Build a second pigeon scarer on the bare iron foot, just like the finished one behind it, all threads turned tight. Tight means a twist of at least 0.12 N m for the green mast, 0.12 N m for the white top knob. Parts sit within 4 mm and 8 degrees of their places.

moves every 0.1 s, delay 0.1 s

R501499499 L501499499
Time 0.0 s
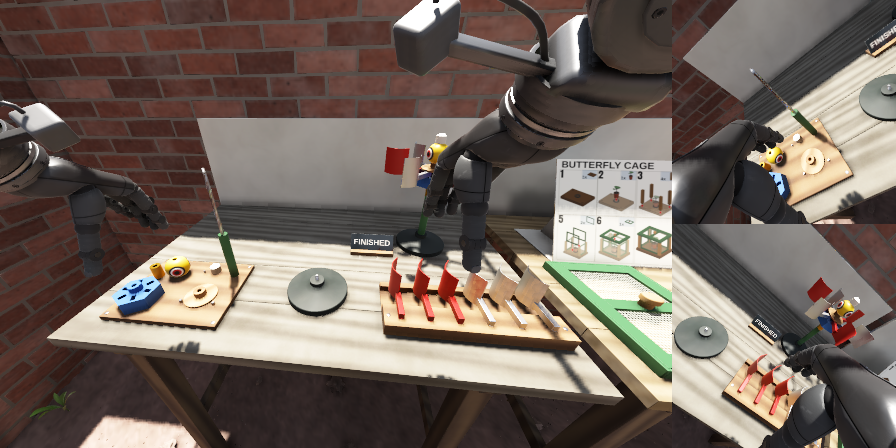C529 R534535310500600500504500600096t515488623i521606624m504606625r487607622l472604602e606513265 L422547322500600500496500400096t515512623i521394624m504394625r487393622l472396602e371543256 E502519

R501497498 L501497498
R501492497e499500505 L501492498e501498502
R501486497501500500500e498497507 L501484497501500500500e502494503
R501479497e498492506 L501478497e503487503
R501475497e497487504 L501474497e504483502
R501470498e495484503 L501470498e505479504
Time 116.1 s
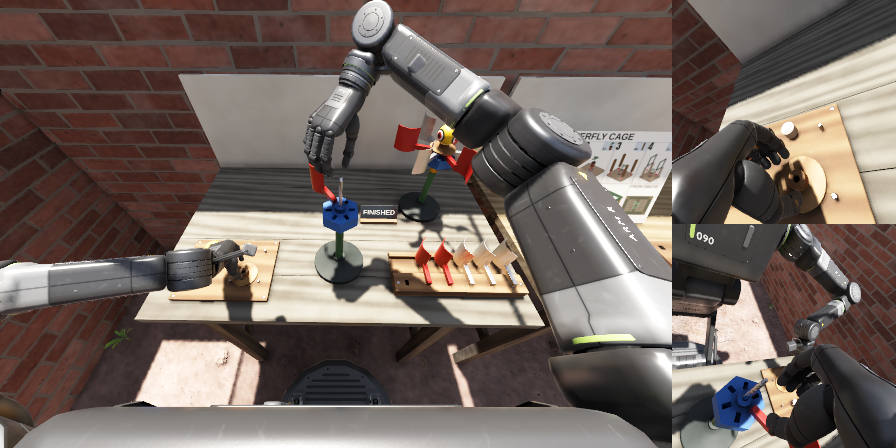C550 R502567347498600492428493431035t515522624i521572626m504571625r487572622l472574609e565544318 L433640328509600503533500406043t515481624i521423625m504424625r488422622l472420609e372562270 E500550

R567500475503533499500e595513467 Le500498500
R570505473503534498500 L501499499
R569506473502530498500
R568513474501525498500
R566522477501521498500
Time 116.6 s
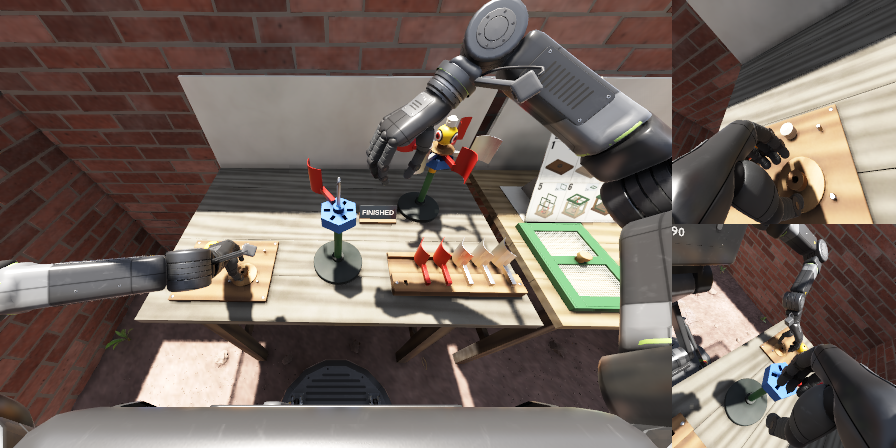C550 R532568337499600498403498474035t515522624i521572626m504572625r487572622l472574609e605548302 L432640328509600503533500406046t515484624i521423625m504423626r488422622l472420609e370562271 E500550

R563530481501519498500
R559539484501515499500e542512442
R556545487500510499500
R554550488
R553551489
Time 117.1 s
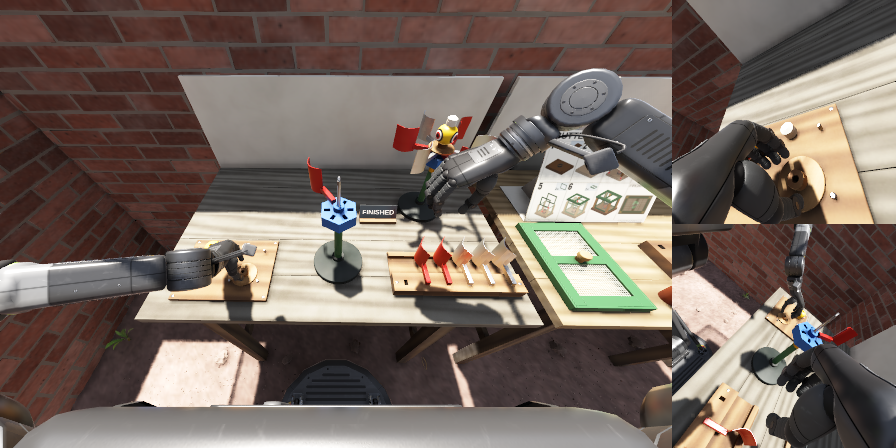C550 R560585329500600500400500499035t515522624i521572626m504572625r487572622l472574609e628554276 L432640328509600503533500406046t515484624i521423625m504423626r488422622l472420609e370562271 E500550

R552551489500500500500
R552551489
R550551489
R546552490
R535554493
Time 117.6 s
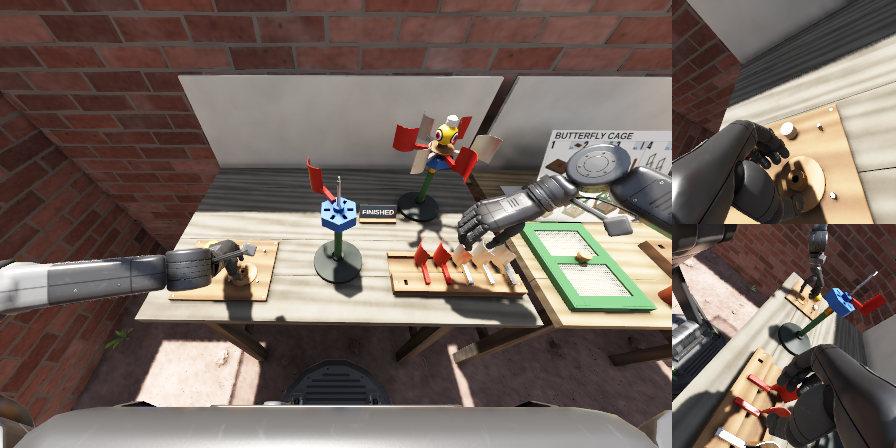C550 R584609324500600500400500500035t515522624i521572626m504572625r487572622l472574609e635558258 L432640328509600503533500406046t515484624i521423625m504423626r488422622l472420609e370562271 E500550

R523557495
R511553498
R503544499
R499531500e498505506
R499522500
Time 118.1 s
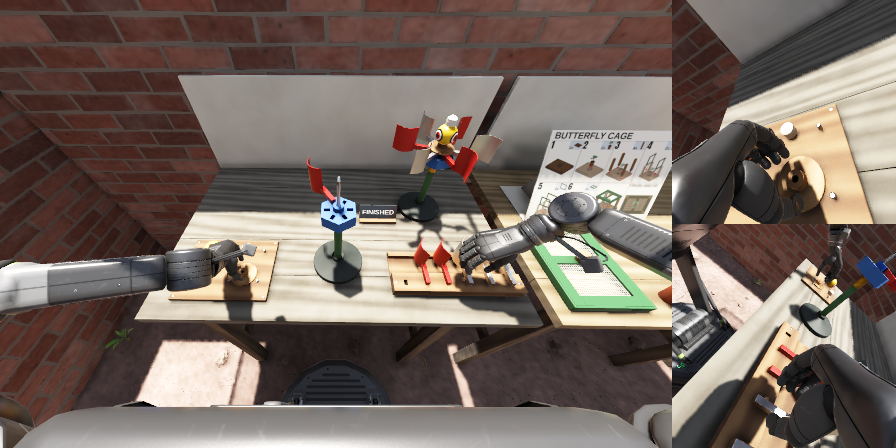C550 R592633323500600499400500500035t515522624i521572626m504572625r487572622l472574609e635562256 L432640328508600503533500406046t515484624i521423625m504423626r488422622l472420609e370562271 E500550

R499512500
R499505500
hold
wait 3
L500500501
hold
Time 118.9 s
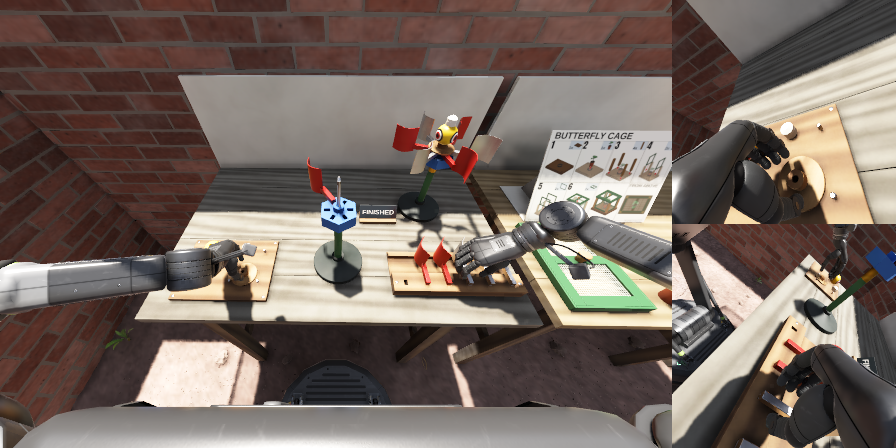C550 R592637323500600500400500500035t515522624i521572626m504572625r487572622l472574609e634563257 L432640328508600503533500406046t515484624i521423625m504423626r488422622l472420609e370562271 E500550

hold
hold
R499504501500501500500t500504500i500495500m500496500r500495500l500495500
R498508501t500505500i500494500m500495500
R498511501500501500500i500494500m500495500r500495500l500495500
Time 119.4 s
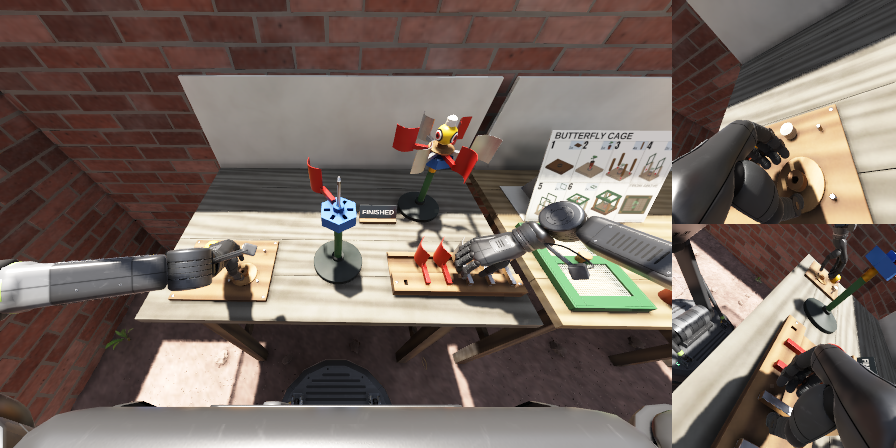C550 R592638323500600500400500500031t515524624i521569626m504570625r487569622l472571609e634563257 L432640329508600503533500406046t515484624i521423625m504423626r488422622l472420609e370563271 E500550

R499511500t500504500i500494500m500495500r500495500l500495500
R500509500t500504500i500494500m500495500r500495500l500495500
R499506499i500494500m500495500r500495500l500495500
Rt500504500i500494500m500495500r500494500l500495500
Rt500504500i500494500m500495500r500494500l500495500
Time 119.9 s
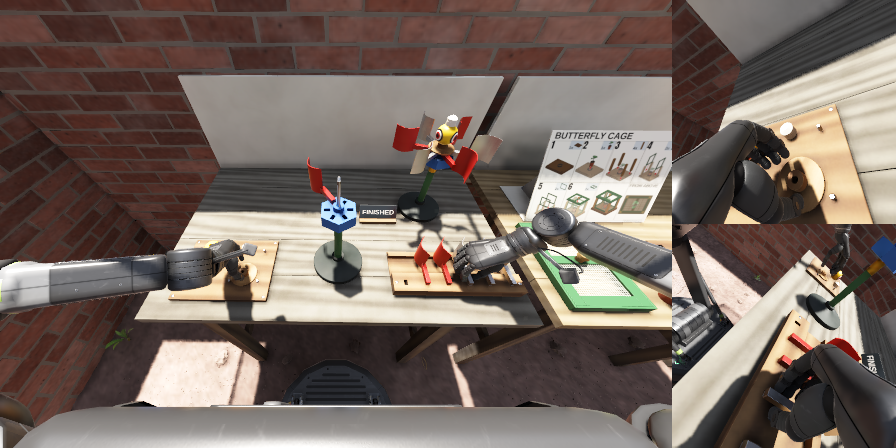C550 R592642323500600500400500501016t515529624i521560626m504562625r487562622l472564609e634565259 L432640329508600503533500406046t515484624i521423625m504423626r488422622l472420609e370563271 E500550

Rt500504500i500493499m500495500r500494500l500495500
Rt500504500i500493499m500495500r500494500l500495500 L500499500
Rt500499500i500498499m500495500r500494500l500495500
Rm500497500r500500499l500495500
Rt501515496i500491497m500498499r501497499l500495500
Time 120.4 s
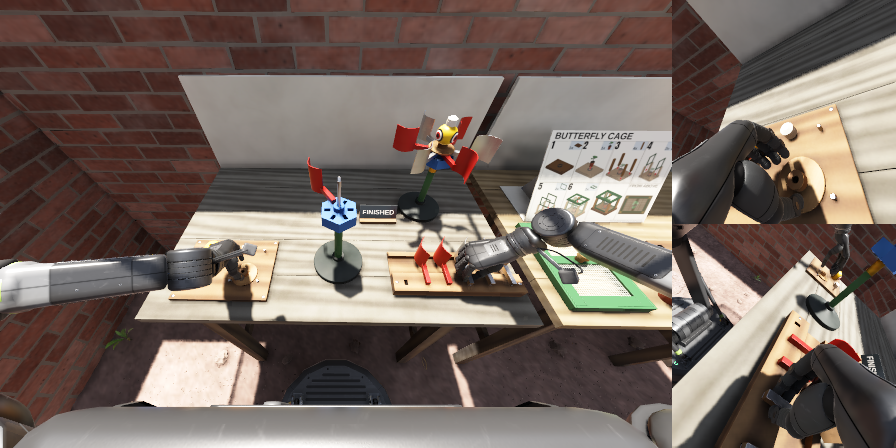C550 R592642323500600500400500501010t515531625i521556626m504555626r487553622l472556609e634565259 L432640329509600503533500406046t515484624i521423625m504423626r488422622l472420609e371563271 E500550

Rt502528490i499484494m500495497r501497499
Rt504536483i498479491m500492495r501496498
R501499500r501495498l501498499
R501495499t503535483i497478490m501491495l501497499
R501488499m501492496r500496498
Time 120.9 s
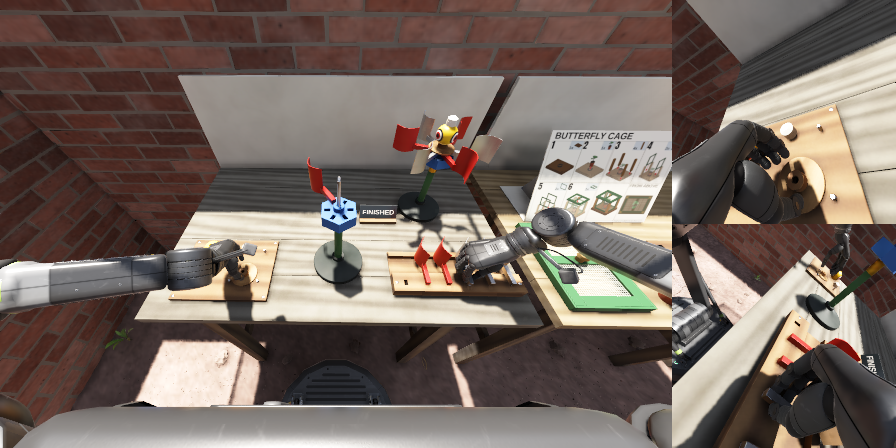C550 R592642323500600500400500501006t517534624i524555626m504554625r488553622l473552609e634565258 L432640329509600503533500406046t515484624i521423625m504423626r488422622l472420609e370563271 E500550

R501475499r500496498l499498499
R500461499501501500500
R497444500
R489435502500502500500
R473438507499502500500
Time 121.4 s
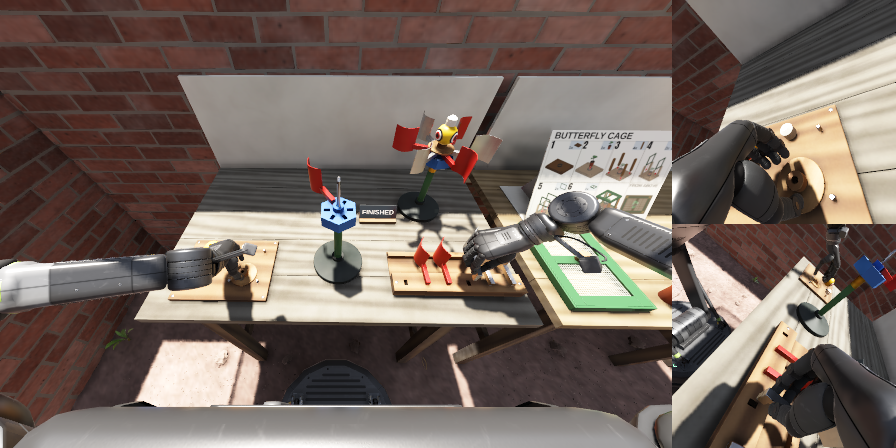C550 R591627323500600501400500501006t517534624i523555626m504554625r488552621l473551609e635561255 L432640329508600503533500406046t515484624i521423625m504423626r488422622l472420609e370563271 E500550

R455447512499503500500
R440459515500504501500e492498529
R435466517500505501500t501535483i496477489l500499500
R434469517500505500500
R434469517500505500500
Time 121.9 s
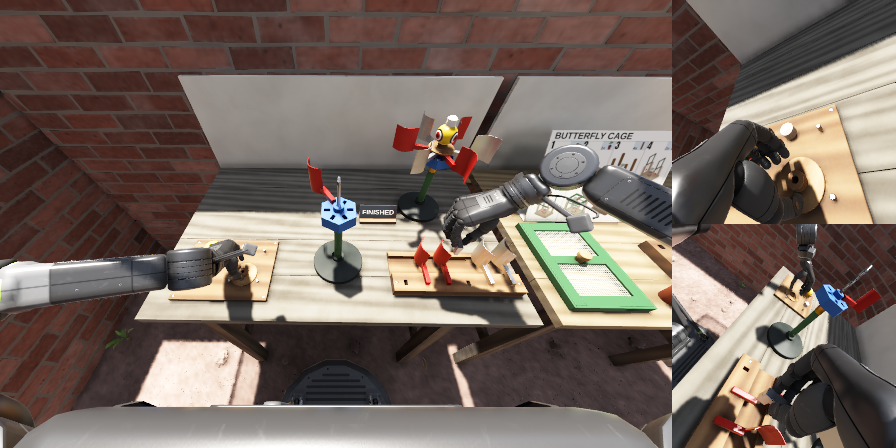C550 R569606329500600500400500507006t517534624i522555626m504554625r488552621l473551609e633559263 L432640329508600503533500406046t515484624i521423625m504423626r488422622l472420609e370563271 E500550

R433469517500505500500
R434469517500505501500
R434469517501505501500e469490548
R434469517501505501500
R435471519501507501500
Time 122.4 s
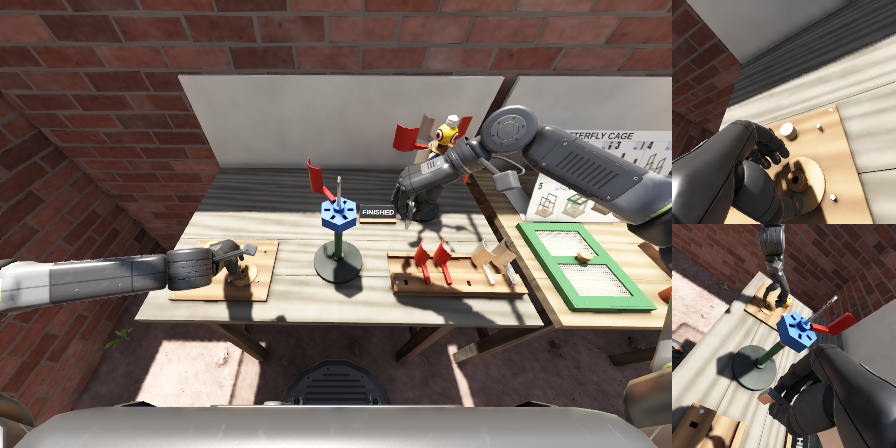C550 R538592337500600500401500515006t517534624i521556626m504554625r488552621l473551609e622558285 L432640329508600503533500406046t515484624i521423625m504423626r488422622l472420609e371562271 E500550

R435474523500510501500
R440482531501515501500
R447492534501517501500
R463501521501513501500e472493519
R479505502501507501500
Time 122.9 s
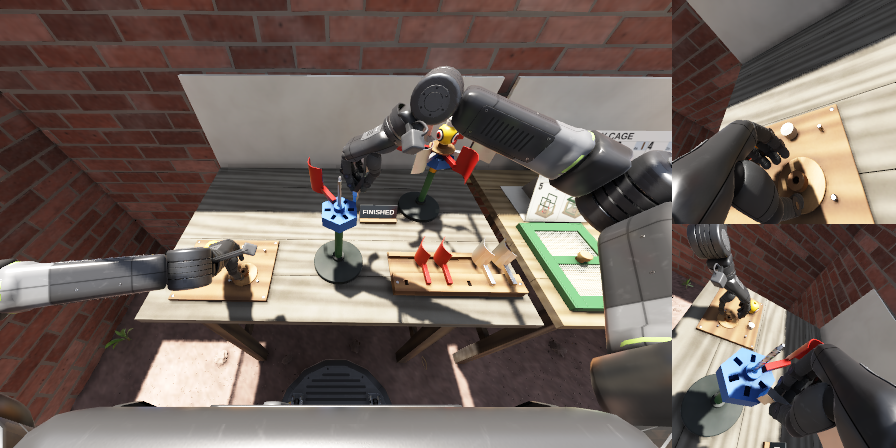C550 R510583350499600500406499534006t517534624i521556626m504554625r488552621l473551609e602552305 L433640328509600503533500406046t515484624i521423625m504423626r488422622l472420609e371562271 E500550

R493504492
Rt500534484
hold
hold
hold
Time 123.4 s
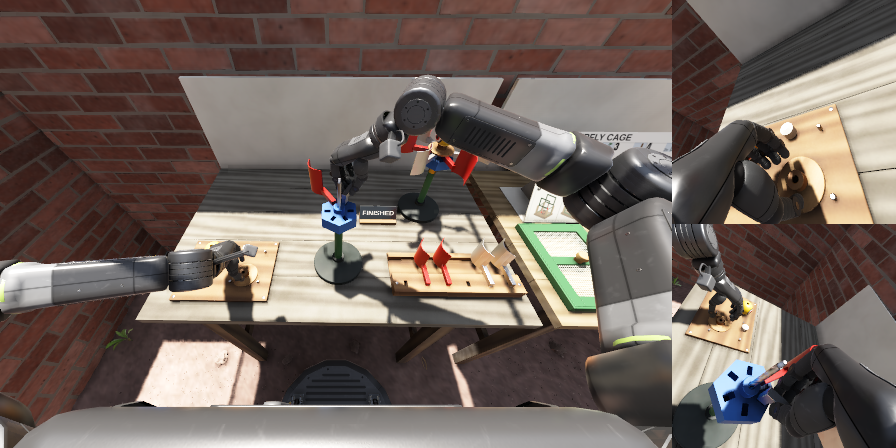C550 R506586349498600501407498537006t516534624i521556626m504554625r488552621l473551609e598552307 L433641329509600503533500406046t515484624i521423625m504423626r488422622l472420609e371563271 E500550

hold
hold
R503499497
hold
Ri498476489l499500500
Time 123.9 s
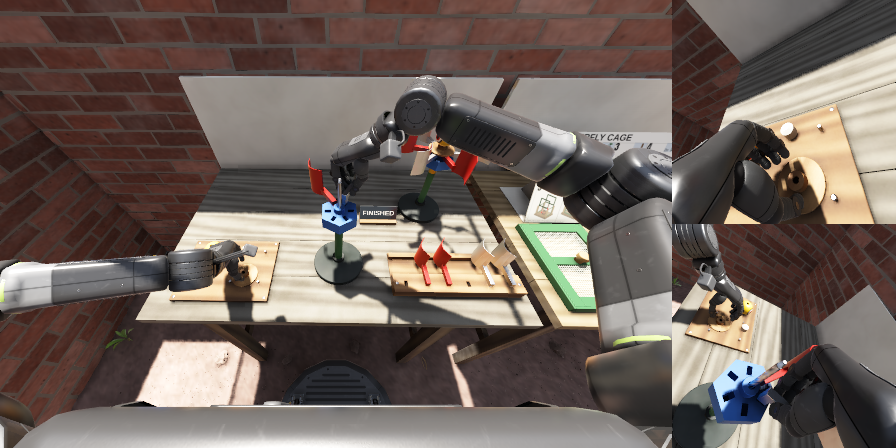C550 R506586349498600501407498537006t516534624i521556626m504554625r488552621l473551609e599552307 L433641329509600503533500406046t515484624i521423625m504423626r488422622l472420609e371563271 E500550

hold
hold
R500499500
R499499501500499500500
R499501502500498500500
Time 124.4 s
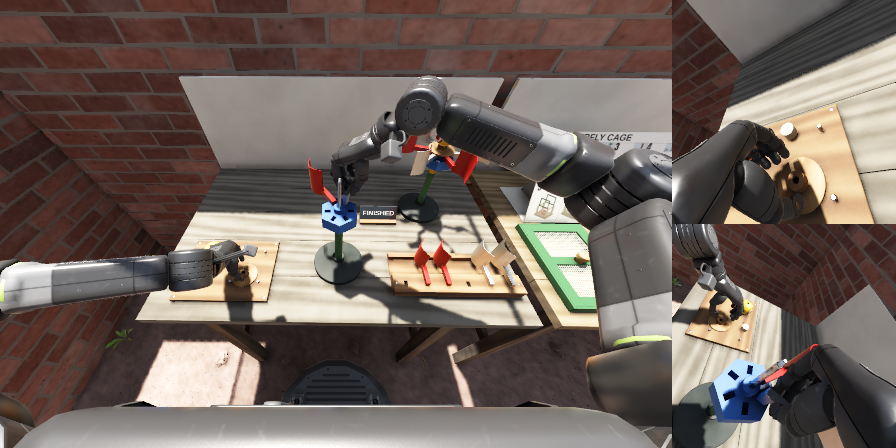C550 R506586349498600501407498537006t516534624i522555626m504554625r488552621l473551609e599552307 L432641329509600503533500406046t515484624i521423625m504423626r488422622l472420609e371563271 E500550

R500503501
R500505499
R501505498
R501505498
R501506499
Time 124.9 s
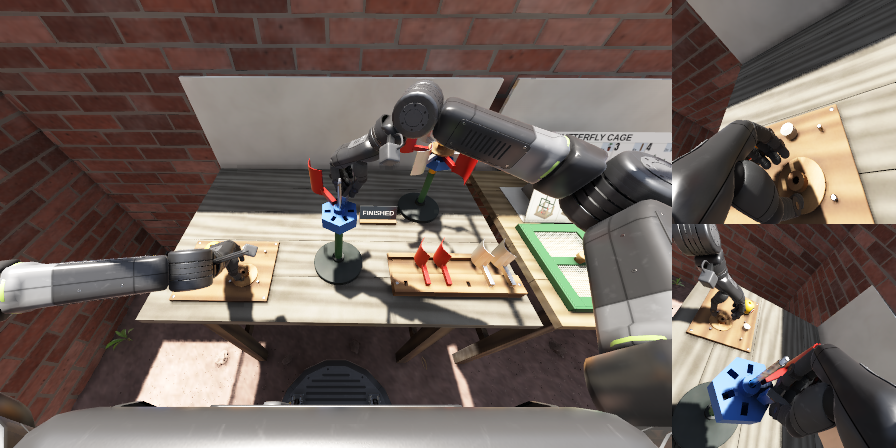C550 R506588350498600501407498536006t516534624i522555626m504554625r488552621l473551609e598553307 L433641329509600503533500406046t515484624i521423625m504423626r488422622l472420609e371563271 E500550

R501506499t499534484i497476488m500493497l500499500
R501506499
R501505499
R501505499
R501504499
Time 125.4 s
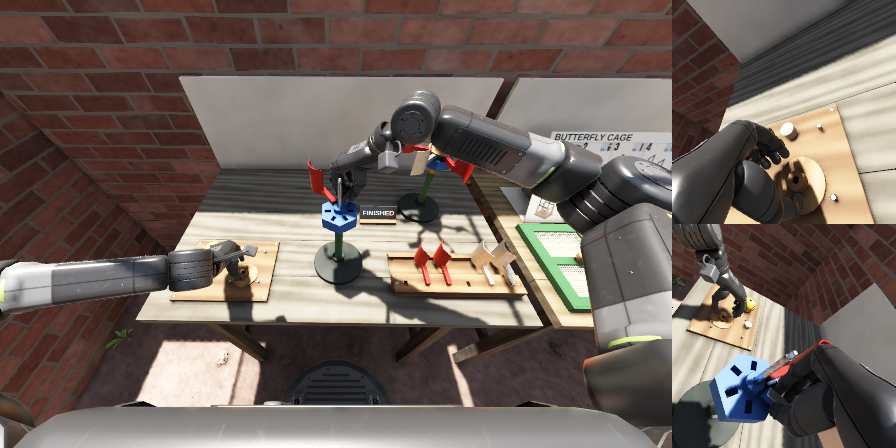C550 R506591350498600501407498536006t516534624i521555626m504554625r488552621l472551609e598555307 L433641329509600503533500406046t515484624i521423625m504423626r488422622l472420609e371563271 E500550

hold
hold
hold
Rt499518494i499487495m501496498r500498499
R501499499t500499500i500499500m500499500r500499500l501500500
Ri500501500m500501500r500501500l500501500
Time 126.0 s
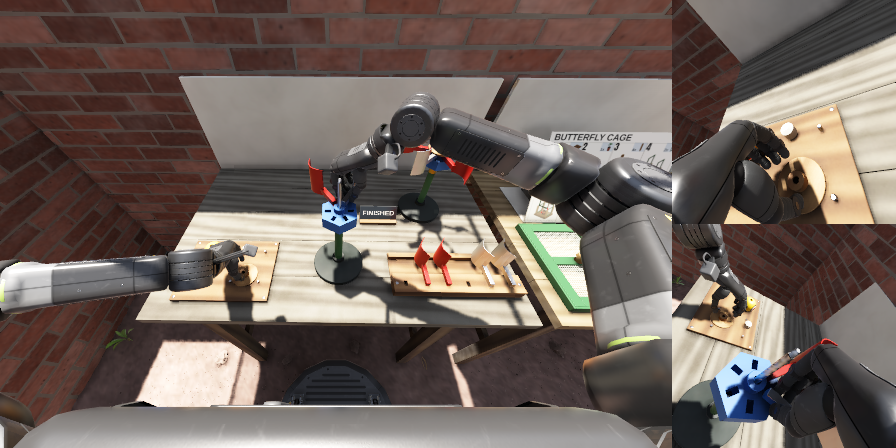C550 R506592350498600501407498536007t516533624i521555626m504554625r487552621l472551609e598556307 L433641329509600503533500406046t515484624i521423625m504423626r488422622l472420609e371563271 E500550

Rt500499500i500502500m500502500r500502500l500502500
R501497498t500499500i500502500m500503500r500503500l499503500
R501494498i500503500m500503500r500503500l500504500
R501487498t499494499i500510499m500509500r500511500l501508500
R501478499t499490500i500514499m500513500r501511500l499514500
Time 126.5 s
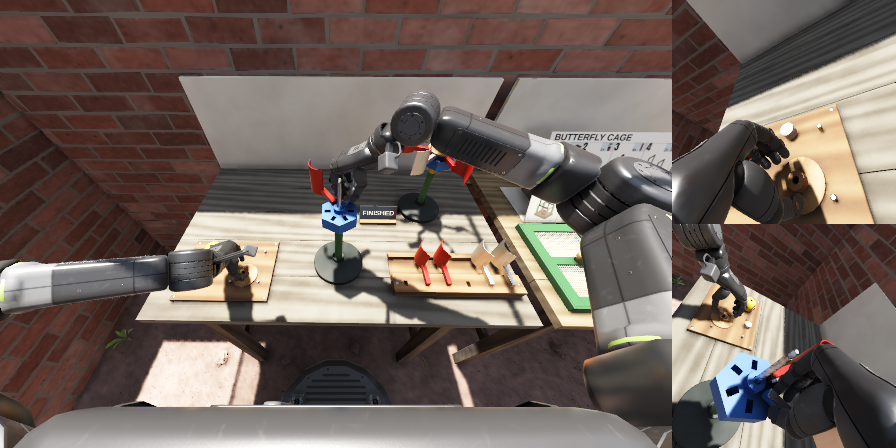C550 R506591350498600501407498536013t516530625i521559626m504558625r487556621l473555609e598555307 L433641329509600503533500406046t515484624i521423625m504423626r488422622l472420609e371563271 E500550

R501465499t499492500i500511499m500512500r500514500l499517500
R503457498500499500500t500496500
R516456490499496500500l500507500e508480494
R532462482499491500500r500502500e519485487
R549478473500487499500e534495476
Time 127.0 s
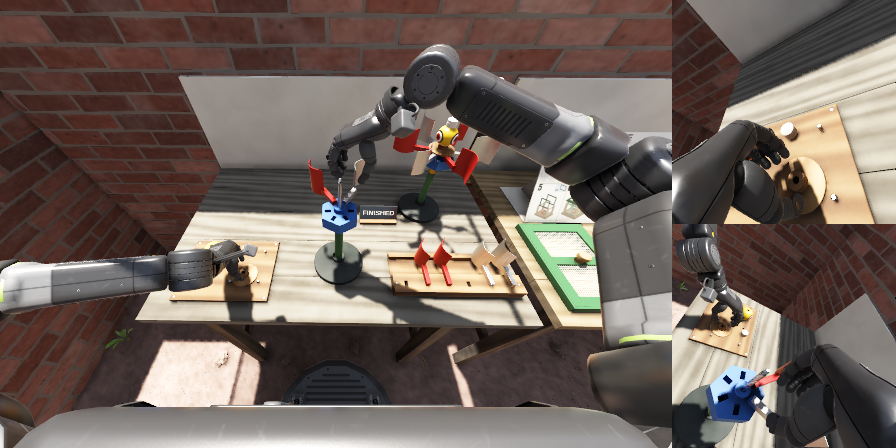C550 R509574348498600500406498533034t515522624i521572625m504571625r487571621l472574609e598548307 L433641328509600503533500406046t515484624i521423625m504423626r488422622l472420609e371563271 E500550

R558492467500484499500
R563506465499485499500
R562512466499487499500
R559524469499489499500
R553536473499490499500
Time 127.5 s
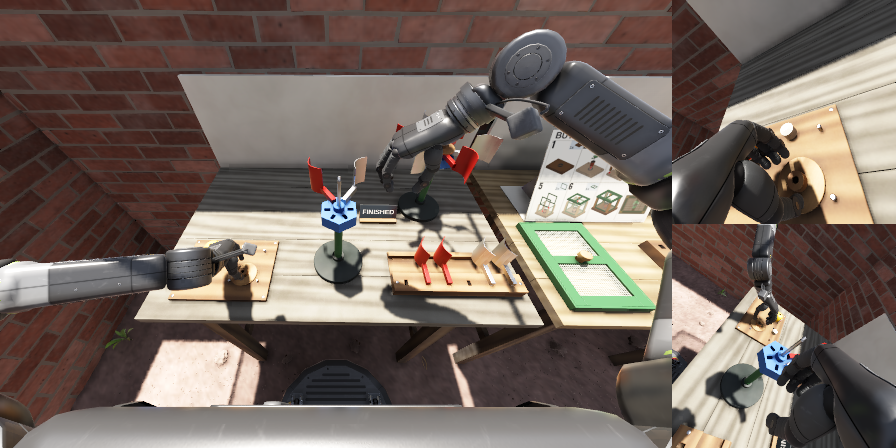C550 R535573334500600500401500511034t515522624i521572625m504571625r487572621l472574609e616550292 L432640329509600503533500406046t515484624i521423625m504423626r488422622l472420609e370562271 E500550

R546550479499491499500e528518459
R539558484500493500500e523516461 Le501497502
R534562488
R531562490
R528563491499500499500
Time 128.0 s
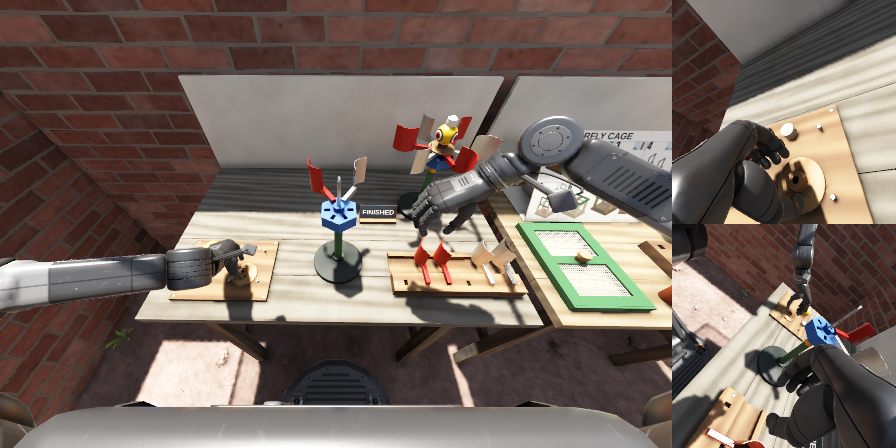C550 R555598326500600500400500500034t515522624i521572625m504571625r487572621l472574609e629558273 L432640329509600503533500406046t515484624i521423625m504423626r488422622l472420609e371562271 E500550

R524562493
R517561494
R510558497
R504550498e499511499
R501540499e497510503
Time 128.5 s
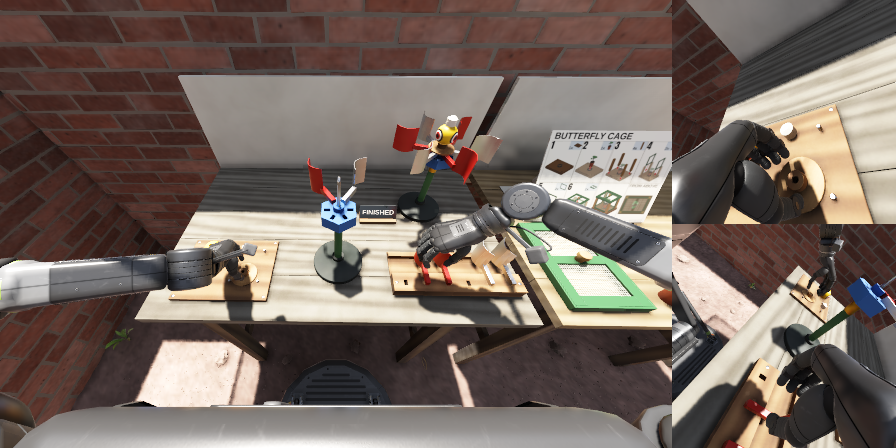C550 R563626323500600499400500500034t515522624i521572625m504571625r487572621l472574609e632565265 L432640329509600503533500406046t515484624i521423625m504423626r488422622l472420609e370562272 E500550

R500528500e498506503
R499520500
R500511500
hold
hold
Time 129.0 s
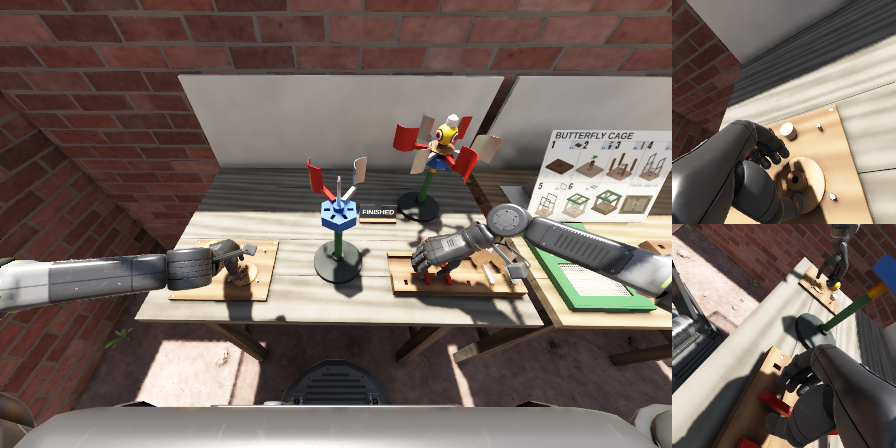C550 R564637323500600499400500500034t515522624i521572625m504571625r487572621l472574609e631568266 L432640329509600503533500406046t515484624i521423625m504423626r488422622l472420609e371562271 E500550

hold
hold
hold
R499499500
R498499501
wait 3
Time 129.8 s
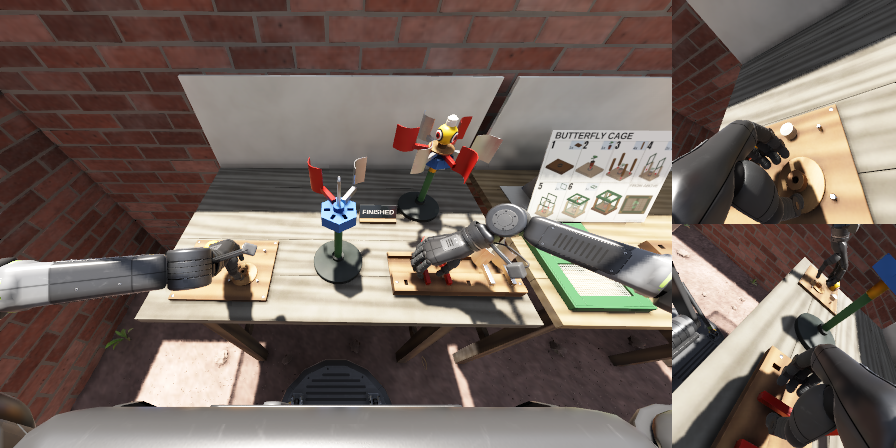C550 R563637323501600500400501500034t515522624i521572625m504571625r487572621l472574609e630568267 L432640329509600503533500406046t515484624i521423625m504423626r488422622l472420609e371562271 E500550

R500503500t500503500i500497500m500497500r500498500l500497500
R499507500501501501500t500505500i500495500m500495500r500495500l500495500
R499511499t500505500m500495500
R499511499t500504500i500495500m500495500r500495500l500495500
R500509499t500504500i500495500m500495500r500495500l500495500
R500506500t500504500i500495500m500495500r500495500l500494500
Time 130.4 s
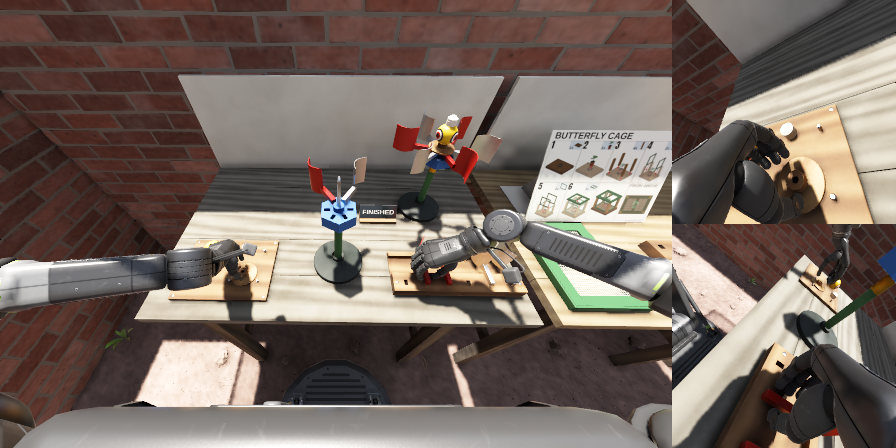C550 R563641323500600500400500501023t515528624i521565625m504565625r488566621l472568609e630570267 L432640329509600503533500406046t515484624i521423625m504423626r488422622l472420609e370562271 E500550

Rt500504500i500495500m500495500r500495500l500494500
Rt500504500i500495500m500495500r500495500l500494500
Rt500504500i500495500m500495500r500495500l500494500
Rt500505500i500495500m500494500r500495500l500494500
Rt500505500i500498500m500497500r500495500l500494500
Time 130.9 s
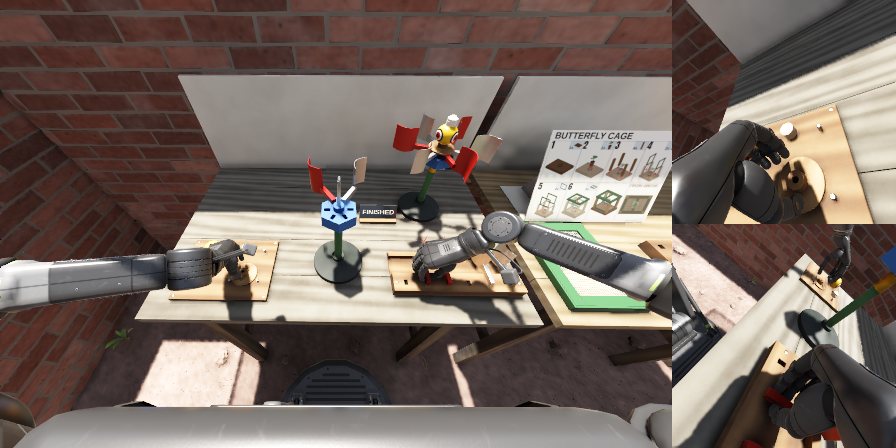C550 R563642323500600500400500501010t515533625i521558626m504558626r487558622l472558610e630570267 L432640329509600503533500406046t515484624i521423625m504423626r488422622l472420609e371562271 E500550

Rt500506498i500496499m501498499r500494500
Rt502519493i500490496m501495497
Rt503531485i499483492m501492495r501496498
Rt504534483i499482491m500491495r501494497l501498499
R500499500i499481492m500490496l501497499
R500494500t503533484r501495498
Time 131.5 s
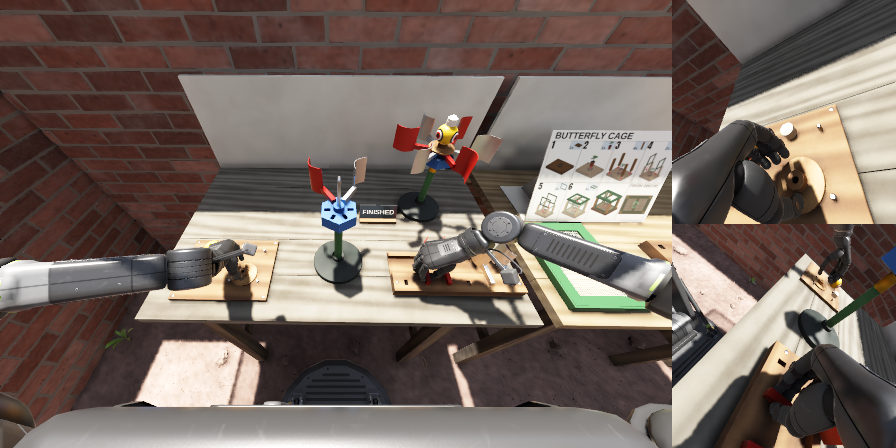C550 R563642323500600501400500501006t516535624i521557625m504556625r488554622l472554609e630570267 L432640329509600503533500406046t515484624i521423625m504423626r488422622l472420609e371562271 E500550

R500487499
R500475499l499499500
R500462499500501500500
R499446499500504500500
R497434500500509500500
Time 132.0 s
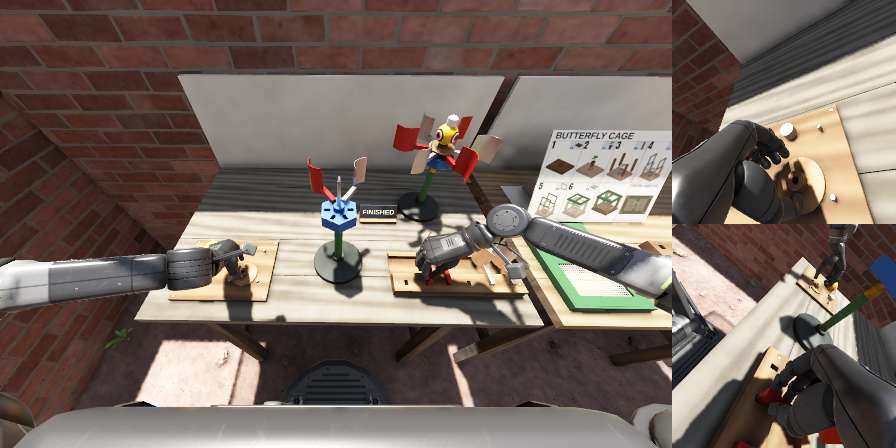C550 R563635323500600500400500501006t517534624i526555625m504554625r488553622l473553609e631568266 L432640328509600503533500406046t515484624i521423625m504423626r488422622l472420609e371562271 E500550

R490428503500515500500
R482428505500521500500i493481491m501492496l500498499e504479497
R473434509500530500500
R466441511500537500500
R458455515500541501500
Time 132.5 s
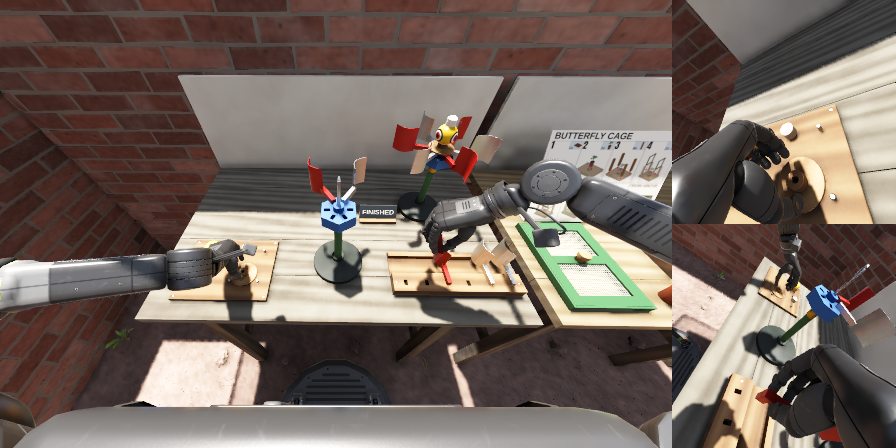C550 R557604325500600501404500528006t518532625i529553625m504554625r488553621l474553609e633559264 L432640329508600503533500406046t515484624i521423625m504423626r488422622l472420609e370562272 E500550

R452466518500541501500
R447475521500541501500t502537483i491483491m500494497
R443479523501542501500
R440482524501542501500t502537482l499499500e441486573
R437484524502541501500i498482491m501493496l499500500e429484572
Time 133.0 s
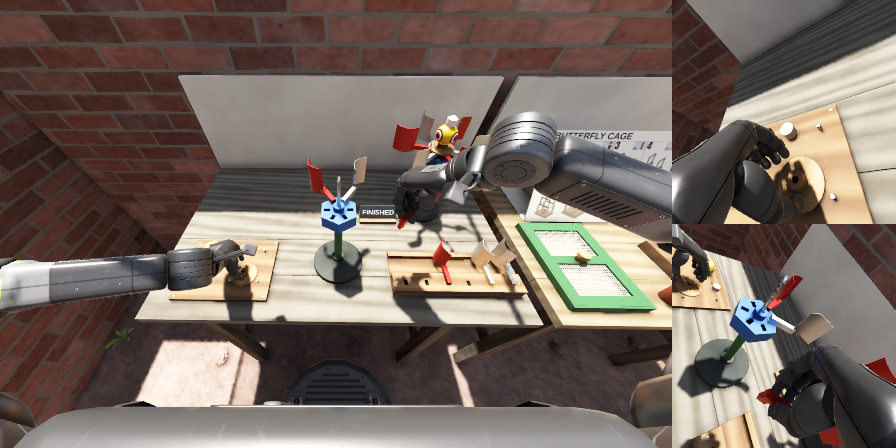C550 R536588334500600501440500580006t517534624i522555625m503554625r488552621l474551609e622555285 L432640329508600503533500406046t515484624i521423625m504423626r488422622l472420609e371562272 E500550

R441488520501535501500e428484560
R455496511501523501500t502533484i498479491m501492496e444490539
R472502504501511500500i497478490
Rt501533484i495477489
R499502498
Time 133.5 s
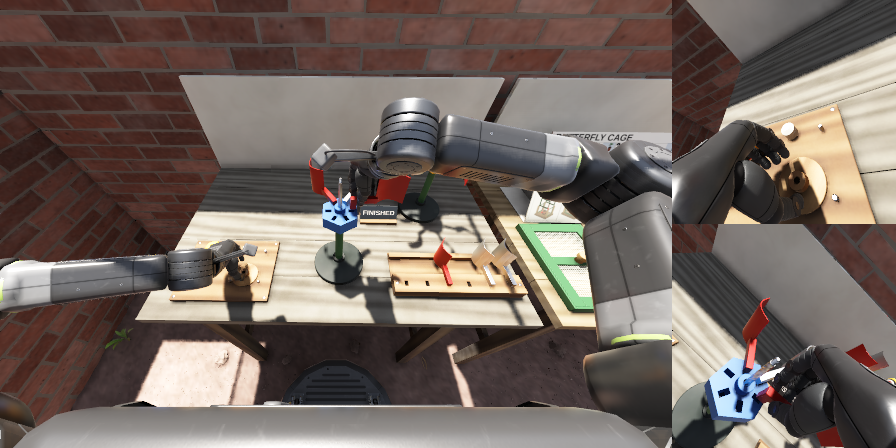C550 R512585341500600502482498598006t518535624i526556626m504554625r488553621l473552609e596550309 L433641329509600503533500406046t515484624i521423625m504423626r488422622l472420609e372562271 E500550

Ri497478490
hold
hold
hold
hold
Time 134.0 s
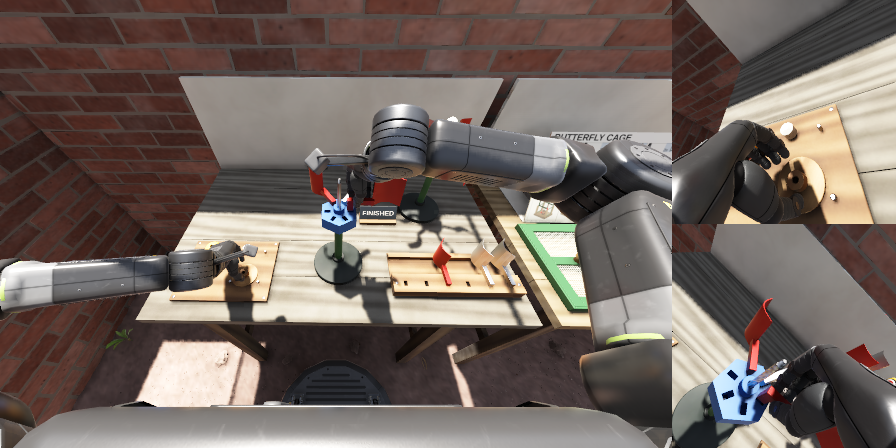C550 R511586341500600503483497598006t517535624i523557626m503554625r488552621l473552609e594551309 L433641329509600503533500406046t515484624i521423625m504423626r488422622l472420609e371562272 E500550

R502499498
hold
hold
hold
Rt500533484i497477489
R502499499
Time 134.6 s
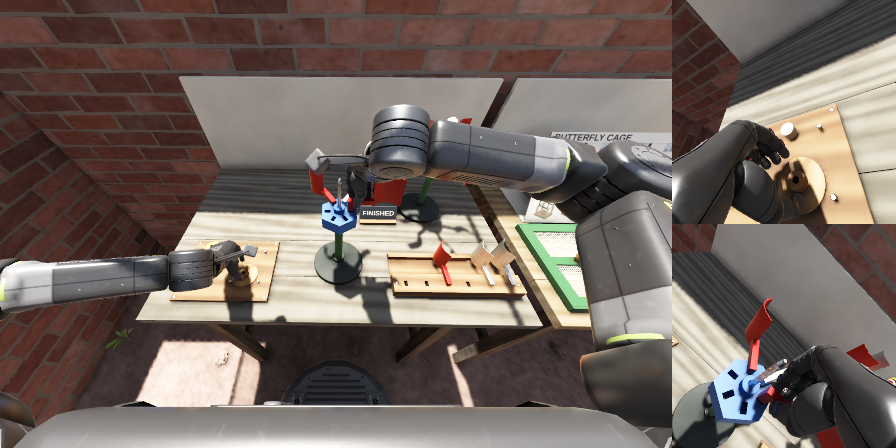C550 R511586341500600503483497598006t517535624i523557626m503554625r488552621l473552609e594551309 L433641329509600503533500406046t515484624i521423625m504423626r488422622l472420609e371562272 E500550

R503500500500499501500
R503501500i500479490
R502504499
R501505499
R501506499i498478489
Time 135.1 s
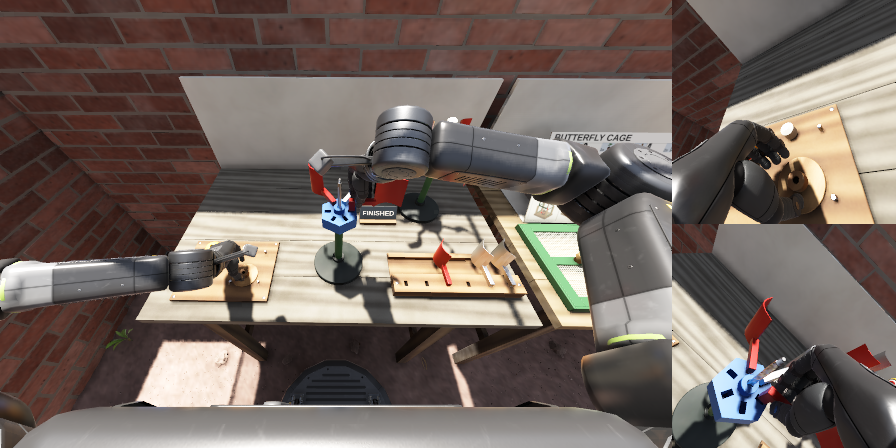C550 R512587341500600503482497598006t516535624i522557626m503555625r488552621l473552609e595552309 L433641329509600503533500406046t515484624i521423625m504423626r488422622l472420609e371562272 E500550

R501505499
R501506499
R501506499i501480491
R501506499
R501506499
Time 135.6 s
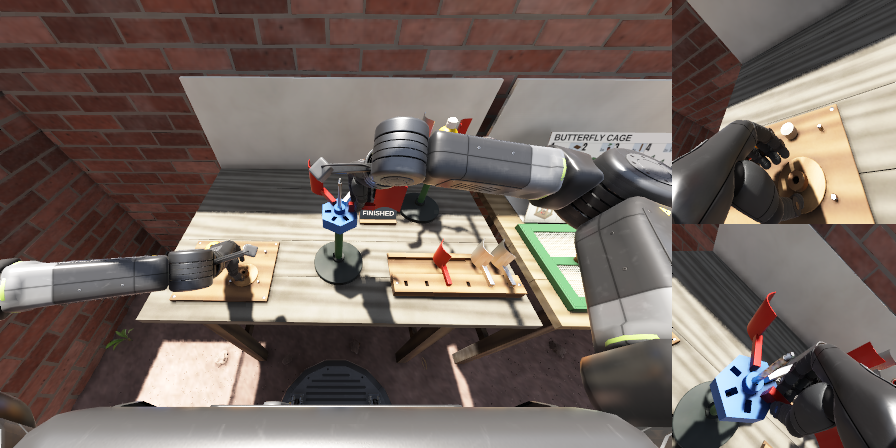C550 R512590341499600503482497598005t516536624i518557625m503555625r488552621l473552609e595553309 L433641329509600503533500406046t515484624i521423625m504423626r488422622l472420609e371562272 E500550

R502506499t501532484i503481492m501491495
R502505499
hold
hold
hold
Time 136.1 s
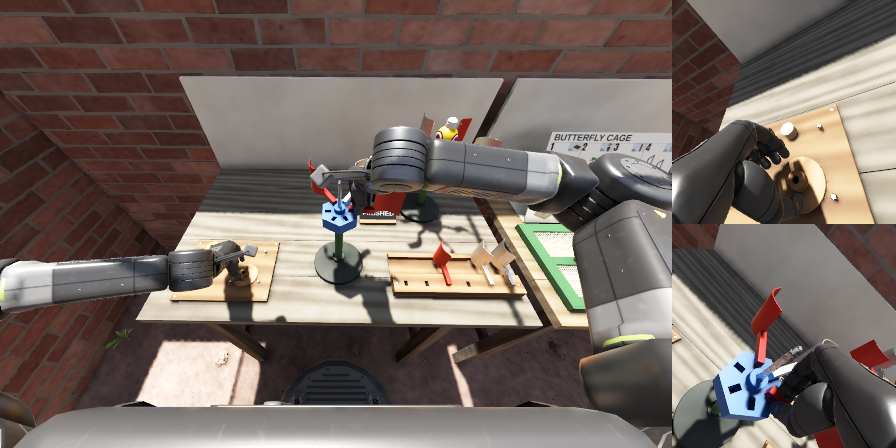C550 R512592341499600503482497598005t516536624i516557625m503555625r488552621l473552609e596555309 L433641329509600503533500406046t515484624i521423625m504423626r488422622l472420609e371562272 E500550

R501500502501496500500
R501499503501492500500
R501500506500484500500t500532485
R501500508500477500500
R499500510500469500500
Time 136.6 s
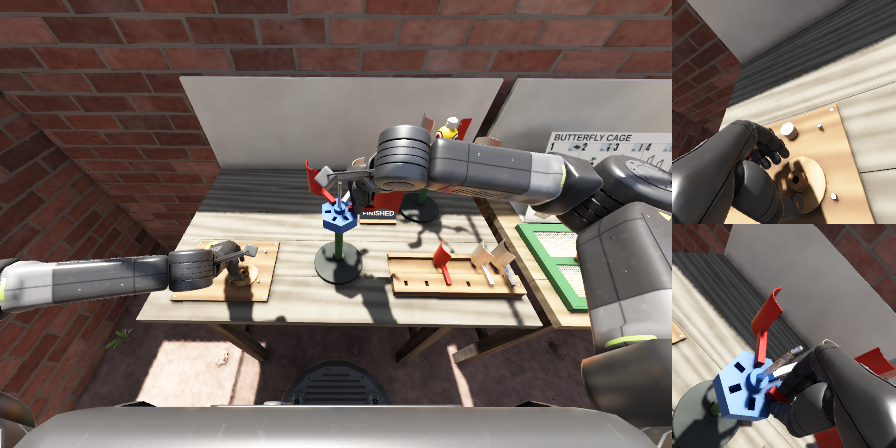C550 R512592342499600503472497596005t516536624i516557625m503555625r488552621l473552609e598555308 L433641329509600503533500406046t515484624i521423625m504423626r488422622l472420609e371562272 E500550

R497500512500463501500
R495500512500460501500e509503494
R494499512500459501500t499532485i504480492e503502498
R492499511500459500500
R489499509500458501500i500479491
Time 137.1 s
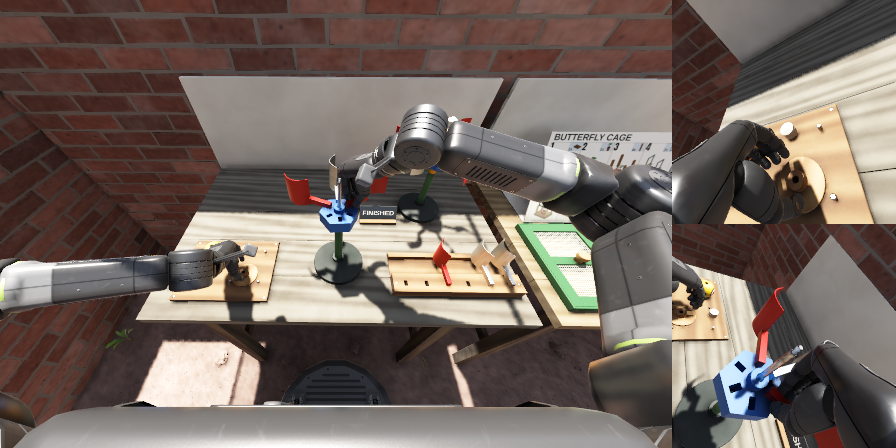C550 R509592347498600501425498566005t516536624i520557626m503555625r488552621l473552609e602557305 L432641329509600503533500406046t515484624i521423625m504423626r488422622l472420609e371562272 E500550

R488500506500458501500
R489500504500458501500t498533484i494479490m501492496
R488500503501459501500i501480491
R487500502500459501500
R486500501500459500500
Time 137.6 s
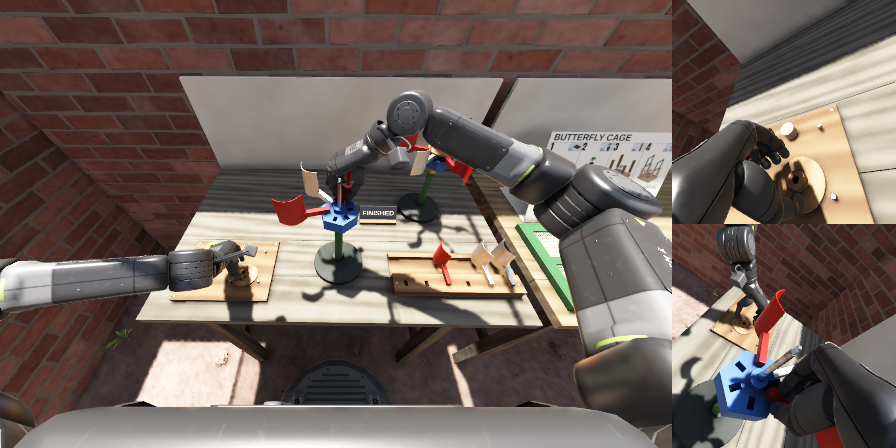C550 R504592351497600500400497506005t515536624i516557625m503555625r488552621l473552609e592560310 L432641329509600503533500406046t515484624i521423625m504423626r488422622l472420609e371562272 E500550

R486499499500459500500
R488499497500463500500e459496512
R490499496500469501500e464493510
R493499497500478500500
R496499497501485500500
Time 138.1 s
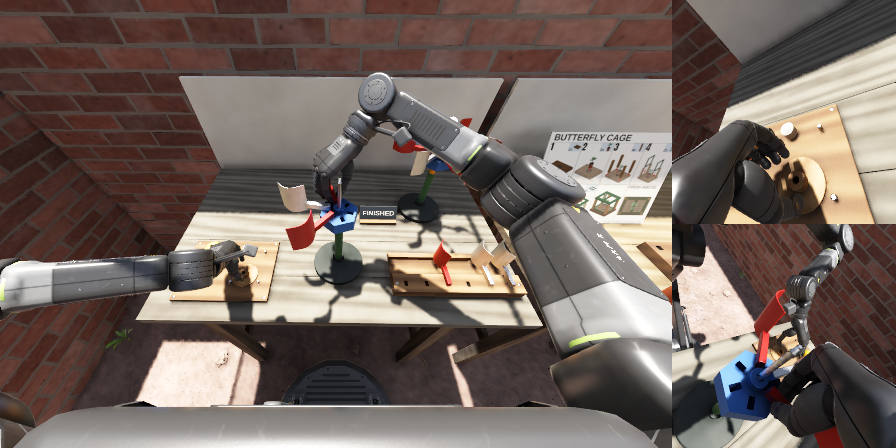C550 R498592350498600498415497448005t515536624i517557625m503555625r488552621l473552609e574560316 L433641329509600503533500406046t515484624i521423625m504423626r488422622l472420609e371562272 E500550

R498499498501492500500i503479490r500497499
hold
hold
R501499499500500500500
hold
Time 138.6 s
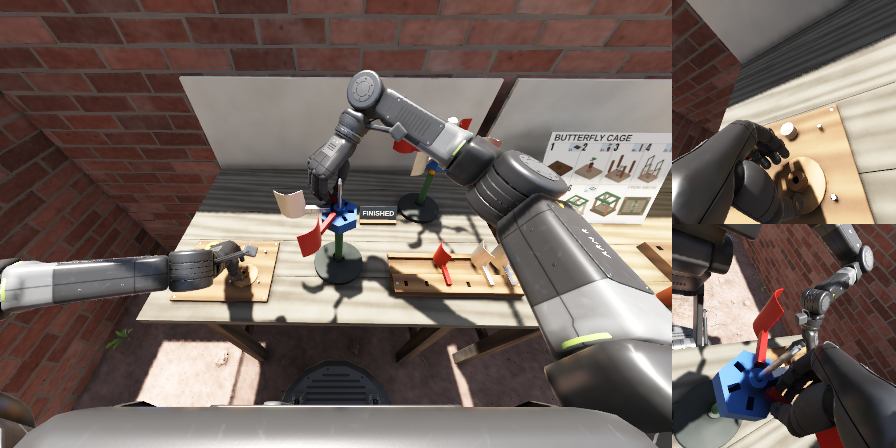C550 R497593350498600498423497437006t515535624i521557625m504555625r488553622l473552609e569559317 L433642329509600503533500406046t515484624i521423625m504423626r488422622l472420609e371562272 E500550

Ri498480491r500495498
Rt499517494i499490496m501496498r500498499
Rt499500500i498500500m500500501r501500500
Rt499500500i495501500m500501500r501501500l499501500
R502498499t499499500i499501500m499502500r500502500l500502500
